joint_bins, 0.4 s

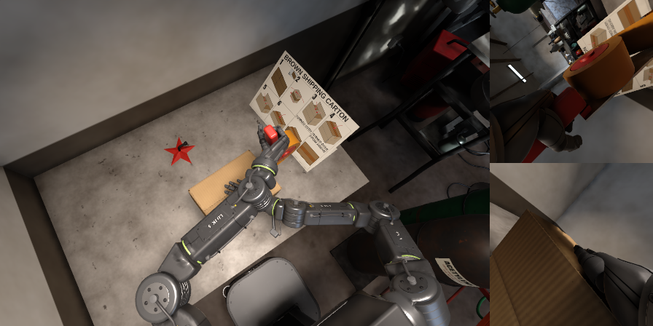R joints 29 40 -56 117 9 -45 42, 498 -49 907, 36 22 -91, 77 48 42, 24, tips 44 88 62, 21 120 81, 3 129 86, -15 122 82, -33 105 70. L joints 83 13 -78 95 21 -32 -24, 596 -162 1206, 96 -25 -13, 25 97 -2, 0, tips 7 -20 105, 15 -28 76, 5 -25 70, -7 -21 68, -16 -23 67. Torso joints 762. Base. Camera 375 111 1821, 25 -25 -94, -53 -85 8

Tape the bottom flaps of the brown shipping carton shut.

128 128 128 128 128 128 128 31 130 127 129 129 128 128 129 128 128 128 130 125 128 128 128 122 113 128 113 117 130 129 0 128 128 128 128 128 128 128 128 128 128 128 128 128 128 128 128 128 128 128
